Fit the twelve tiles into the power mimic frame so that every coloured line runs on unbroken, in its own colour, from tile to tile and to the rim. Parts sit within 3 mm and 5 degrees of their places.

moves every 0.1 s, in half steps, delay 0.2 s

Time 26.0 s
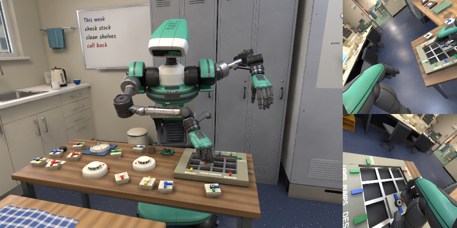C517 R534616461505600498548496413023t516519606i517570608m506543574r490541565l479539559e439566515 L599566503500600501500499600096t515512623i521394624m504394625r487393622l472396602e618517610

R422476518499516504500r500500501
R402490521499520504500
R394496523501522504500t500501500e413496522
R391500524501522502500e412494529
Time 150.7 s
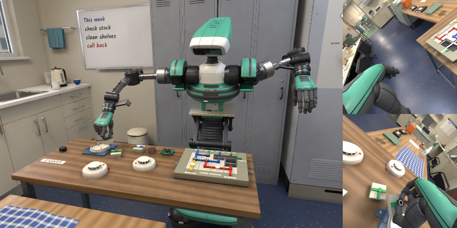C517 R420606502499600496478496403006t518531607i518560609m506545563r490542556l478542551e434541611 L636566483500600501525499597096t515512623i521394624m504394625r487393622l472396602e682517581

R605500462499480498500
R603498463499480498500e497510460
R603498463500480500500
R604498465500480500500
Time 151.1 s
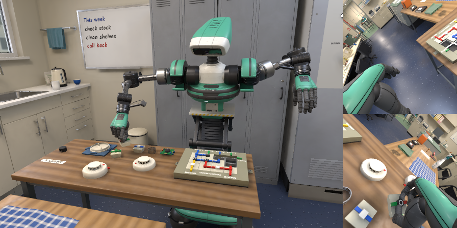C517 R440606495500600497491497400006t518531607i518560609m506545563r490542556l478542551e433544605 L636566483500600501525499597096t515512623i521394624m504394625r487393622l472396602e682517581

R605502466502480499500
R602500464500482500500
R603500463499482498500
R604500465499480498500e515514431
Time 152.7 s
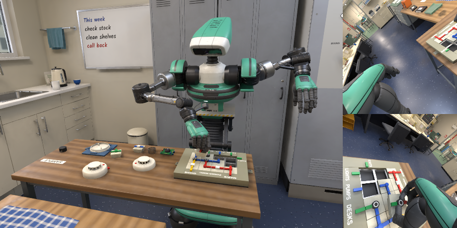C517 R533606463502600498550497413006t518531607i518560609m506545563r490542556l478542551e457557547 L636566483500600501525499597096t515512623i521394624m504394625r487393622l472396602e682517581

R589506469499484498500e574500457
R571512475497486499500
R544514484497492499500
R521516492
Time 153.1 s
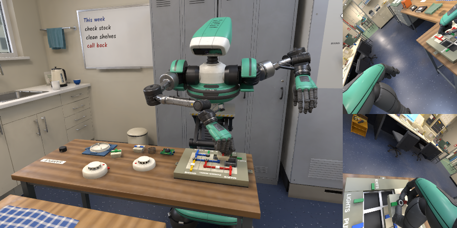C517 R553607456502600498561497421006t518531607i518560609m506545563r490542556l478542551e474557536 L636566483500600501525499597096t515512623i521394624m504394625r487393622l472396602e682517581

hold
R501502502
hold
hold
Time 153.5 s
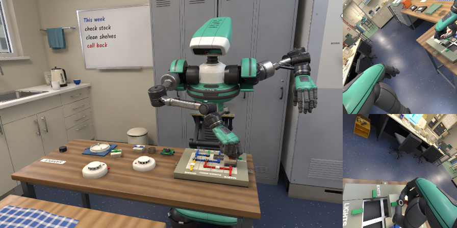C517 R558610454502600497563497422006t518531607i518560609m506545563r490542556l478542551e480559533 L636566483500600501525499597096t515512623i521394624m504394625r487393622l472396602e682517581

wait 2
R502504499501498502500
R504510500501496502500
R505514501
R503516501
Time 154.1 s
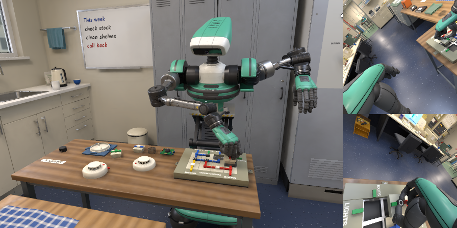C517 R558610454502600497563497422006t518531607i518560609m506545563r490542556l478542551e481559533 L636566483500600501525499597096t515512623i521394624m504394625r487393622l472396602e682517581

R502516499
R500512500
R500508500
R500506500
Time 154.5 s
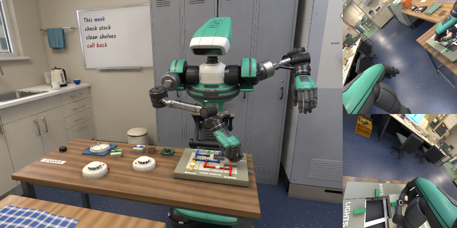C517 R559613454502600498564497423006t518531607i518560609m506545563r490542556l478542551e482560533 L636566483500600501525499597096t515512623i521394624m504394625r487393622l472396602e682517581

R499504503
hold
R502502499
hold
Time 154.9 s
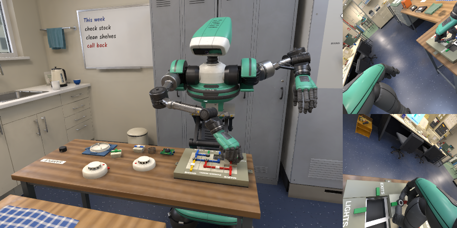C517 R559615454502600498564497423006t518531607i518560609m506545563r490542556l478542551e482561534 L636566483500600501525499597096t515512623i521394624m504394625r487393622l472396602e682517581

R500500500
R496500500
R496500498
R501500497
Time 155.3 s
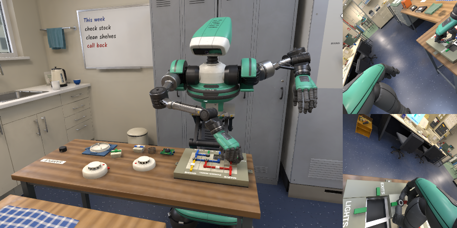C517 R559615454502600498564497423006t518531607i518560609m506545563r490542556l478542551e482561534 L636566483500600501525499597096t515512623i521394624m504394625r487393622l472396602e682517581

R503500501
R501500506
R502500503
R503502498
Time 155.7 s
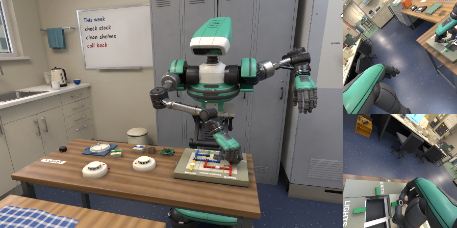C517 R559616454502600498564497423006t518531607i518560609m506545563r490542556l478542551e482561534 L636566483500600501525499597096t515512623i521394624m504394625r487393622l472396602e682517581

R501504497
R499508498
R498510501
R500512500
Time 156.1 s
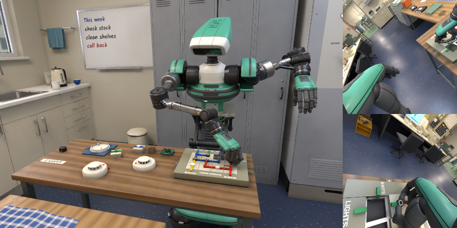C517 R559616454502600498564497423006t518531607i518560609m506545563r490542556l478542551e483562534 L636566483500600501525499597096t515512623i521394624m504394625r487393622l472396602e682517581

hold
hold
hold
Rt500504497i501494497r500501500
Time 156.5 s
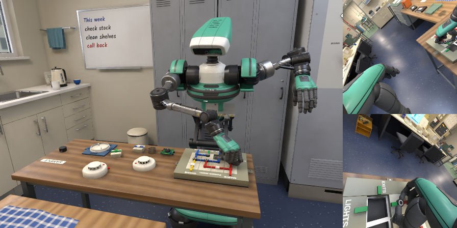C517 R559618454502600497564497423006t518531607i518560608m506545563r490542556l478542551e483563534 L636566483500600501525499597096t515512623i521394624m504394625r487393622l472396602e682517581

Rt500501499i500498499r500501500
Rt500499500i500501500r500499500
Rt500498500r500499500
Rt500497500i500502500
Rt500497501i500503500
Rt500494502i499508500m500500502r500500501l500499501
R498502501t499492501i498511500m500499506r500498503
Rt499491501i499508500r500499506l500498505
Rt499492500i500502499m500500506r500499504l500499504
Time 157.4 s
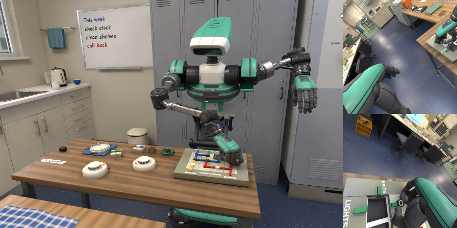C517 R559618454502600497564497423011t518528607i518564608m506545563r490542556l478541551e483563534 L636566483500600501525499597096t515512623i521394624m504394625r487393622l472396602e682517581

Ri500499500m500500506r500500503l501498504
Rt500500499i500499500m500500505r500500505l501499505
R498500501t500505499i500497499m500500502r500500503l501500503
R498490501t501508499i501495498m500500497r500501499l500501499
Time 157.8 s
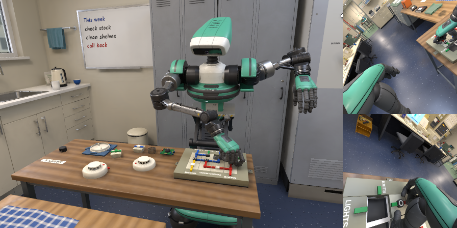C517 R559618454502600498564497423022t517520606i517571608m506544571r490540561l478539556e483563534 L636566483500600501525499597096t515512623i521394624m504394625r487393622l472396602e682517581

R496474500i501495498r500500497l501500497
R482460506500498500500t500505499i500496499m500500497r500500497l501500497
R465456511t499497501i499504502m500500504r500499503l500500502e461476509
R438470520500496500500r500499503e440482521
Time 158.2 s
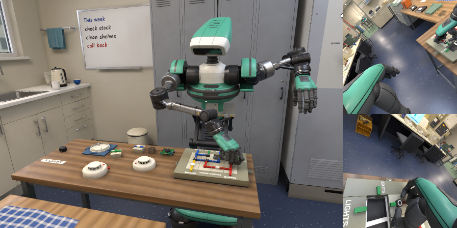C517 R558616454502600498564497423013t517527605i518566606m506544571r490541563l479539557e482562534 L636566483500600501525499597096t515512623i521394624m504394625r487393622l472396602e682517581

R415484524500494500500t500496501e428492535
R399494529502494499500i500501500r500500502l500500502e422500545
R395498531502494499500e425500553
R394500532502494499500e429500557
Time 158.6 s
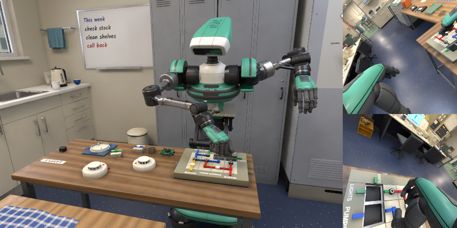C517 R546609458501600497566497425018t516524606i517570608m506544574r491539565l479539558e470558538 L636566483500600501525499597096t515512623i521394624m504394625r487393622l472396602e682517581

R395498531500494500500e437496558
R395502534500494500500e442496559
R394500532502494499500
R394500532502494499500
